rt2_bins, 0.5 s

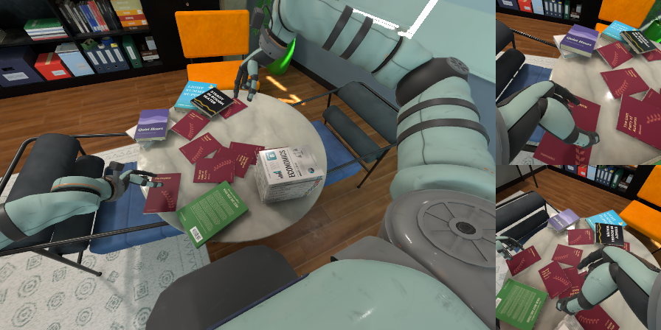R 500 -201 1054, -46 45 -77, 89 15 -44, 41, tips 13 3 104, 13 75 105, 5 37 63. L 479 98 834, -4 -77 -64, -86 -30 42, 38, tips 12 -5 104, 12 -74 106, 5 -37 62. Base. Head -24 49. Camera 131 -42 1334, 49 -26 -83, -39 -92 5

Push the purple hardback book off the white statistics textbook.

0 131 130 125 128 127 112 124 128 128 128 128 128 128 128 128 128 183 140 134 127 128 145 126 128 130 128 128 126 128 128 128 128 128 128 128 128 128
